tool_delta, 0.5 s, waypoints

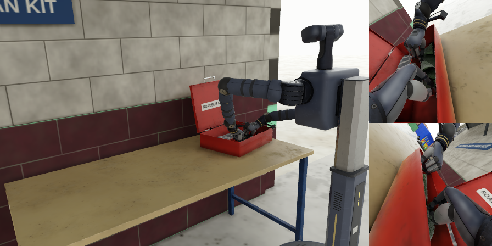R 393 653 1973, -47 88 7, -79 -38 -49, 0, tips 14 41 124, 18 52 126, 7 45 63, -10 43 56, -22 41 51. L 339 645 1825, 14 99 2, -43 8 -90, 0, tips 15 -39 125, 17 -55 126, 6 -44 66, -10 -42 57, -22 -41 52. Base. Camera 697, -1 25 97, 100 4 0

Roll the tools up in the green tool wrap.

R501498503500500500500t503517493i502481492m500500500r500499500l501499500 L500500500500500500512t500511499i499489499m500500507r500502509l501501507 B500500500
